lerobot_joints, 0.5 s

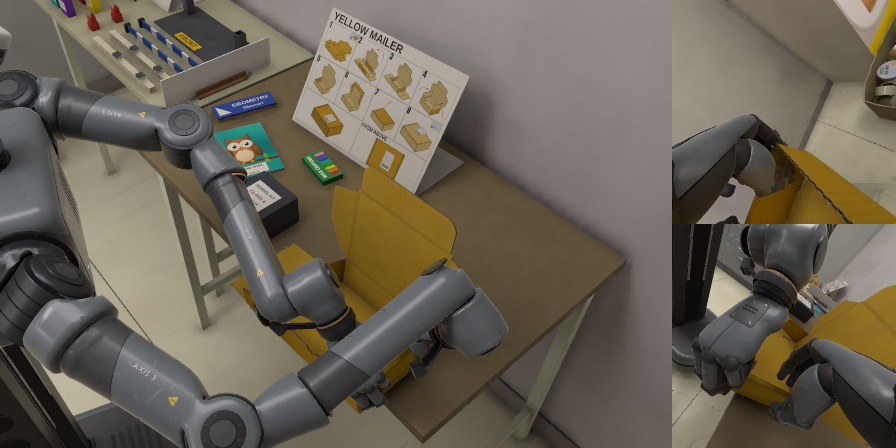R joints 42 60 -24 77 105 -97 -79, 572 -342 926, 1 0 -100, -15 99 0, 32, tips 17 22 123, 26 70 125, 6 71 125, -15 71 121. L joints 90 -7 -94 63 66 -32 5, 498 -353 869, 37 -2 -93, 4 100 -1, 5, tips 17 -36 123, 25 -60 124, 6 -54 124, -13 -42 57. Torso joints 627. Base. Camera 231 -826 1833, 28 64 -72, 92 -40 0
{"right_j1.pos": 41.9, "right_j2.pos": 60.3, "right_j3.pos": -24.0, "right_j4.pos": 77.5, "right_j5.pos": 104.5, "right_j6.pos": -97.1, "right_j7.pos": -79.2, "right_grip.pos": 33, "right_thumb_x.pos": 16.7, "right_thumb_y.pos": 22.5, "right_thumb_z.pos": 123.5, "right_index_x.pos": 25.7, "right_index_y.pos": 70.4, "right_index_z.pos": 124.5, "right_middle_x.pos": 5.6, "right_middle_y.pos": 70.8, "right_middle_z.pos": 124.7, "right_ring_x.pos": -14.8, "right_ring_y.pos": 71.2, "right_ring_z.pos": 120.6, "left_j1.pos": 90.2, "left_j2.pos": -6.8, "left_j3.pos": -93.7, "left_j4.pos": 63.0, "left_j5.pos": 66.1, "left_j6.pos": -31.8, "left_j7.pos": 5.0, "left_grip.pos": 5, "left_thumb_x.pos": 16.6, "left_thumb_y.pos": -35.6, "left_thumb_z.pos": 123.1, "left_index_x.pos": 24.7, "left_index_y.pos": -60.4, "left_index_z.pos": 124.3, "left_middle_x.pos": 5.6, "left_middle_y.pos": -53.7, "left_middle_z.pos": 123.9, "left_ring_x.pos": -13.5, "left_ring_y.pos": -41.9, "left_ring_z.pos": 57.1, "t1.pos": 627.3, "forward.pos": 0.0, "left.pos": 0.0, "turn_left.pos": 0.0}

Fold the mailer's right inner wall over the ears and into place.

{"right_j1.pos": 41.9, "right_j2.pos": 60.3, "right_j3.pos": -24.0, "right_j4.pos": 77.5, "right_j5.pos": 104.5, "right_j6.pos": -97.1, "right_j7.pos": -79.2, "right_grip.pos": 33, "right_thumb_x.pos": 16.8, "right_thumb_y.pos": 23.0, "right_thumb_z.pos": 123.6, "right_index_x.pos": 25.6, "right_index_y.pos": 70.1, "right_index_z.pos": 125.0, "right_middle_x.pos": 5.6, "right_middle_y.pos": 71.3, "right_middle_z.pos": 124.8, "right_ring_x.pos": -15.2, "right_ring_y.pos": 71.6, "right_ring_z.pos": 120.5, "left_j1.pos": 90.2, "left_j2.pos": -6.8, "left_j3.pos": -93.7, "left_j4.pos": 63.1, "left_j5.pos": 66.1, "left_j6.pos": -31.8, "left_j7.pos": 5.0, "left_grip.pos": 10, "left_thumb_x.pos": 16.7, "left_thumb_y.pos": -32.9, "left_thumb_z.pos": 123.2, "left_index_x.pos": 24.8, "left_index_y.pos": -63.0, "left_index_z.pos": 124.3, "left_middle_x.pos": 5.6, "left_middle_y.pos": -56.2, "left_middle_z.pos": 124.2, "left_ring_x.pos": -13.5, "left_ring_y.pos": -41.2, "left_ring_z.pos": 56.9, "t1.pos": 627.4, "forward.pos": 0.0, "left.pos": 0.0, "turn_left.pos": 0.0}
